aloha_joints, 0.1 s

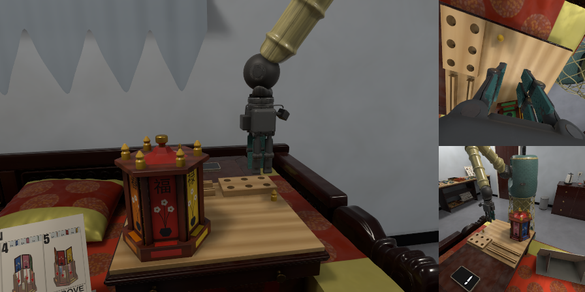R joints 135 24 14 112 -49 -36 -30, 689 -265 370, 0 0 -100, -92 40 0, 32. Torso joints 666. Base. Camera 166 191 599, 82 -52 -25, -54 -84 -1
[2.357, 0.414, 0.241, 1.947, -0.863, -0.622, -0.523, 0.29, 0.666, 0.000, 0.000, 0.000]

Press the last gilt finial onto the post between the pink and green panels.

[2.307, 0.447, 0.204, 1.906, -0.894, -0.595, -0.562, 0.29, 0.666, 0.000, 0.000, 0.000]
